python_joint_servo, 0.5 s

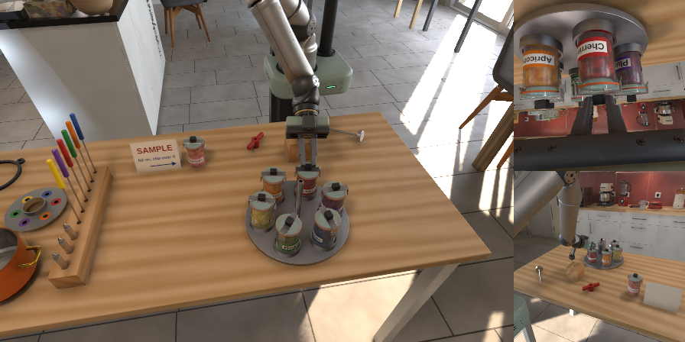R joints 54 46 49 129 -163 46 137, 607 -114 122, 85 -15 -50, 17 98 0, 17. Torso joints 514. Base. Camera 1168 -326 667, -71 10 -70, 15 99 -2
arm.servo_j([0.945, 0.796, 0.861, 2.251, -2.847, 0.797, 2.392])
arm.gripper.move(0.017)
torso.move(0.514)
base.move(0.000, 0.000, 0.000)

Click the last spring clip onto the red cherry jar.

arm.servo_j([0.925, 0.812, 0.846, 2.221, -2.805, 0.757, 2.360])
arm.gripper.move(0.008)
torso.move(0.513)
